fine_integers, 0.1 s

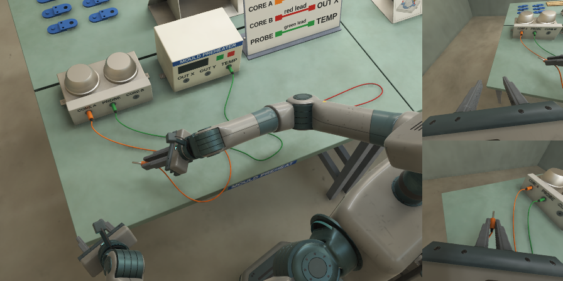R 624 295 80, 52 52 -68, 71 -71 0, 15. L 497 544 164, 71 6 -70, 9 -100 0, 60. Base. Camera 36 545 1270, 39 -33 -86, -61 -79 3
62403,29488,7978,-24280,-10057,-10556,1460,49657,54436,16386,-28650,-1296,-11973,6025,0,0,0

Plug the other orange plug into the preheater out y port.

64443,21848,7838,-25812,-7673,-11211,31,49630,54481,16371,-28648,-1307,-11964,6025,-2,0,0
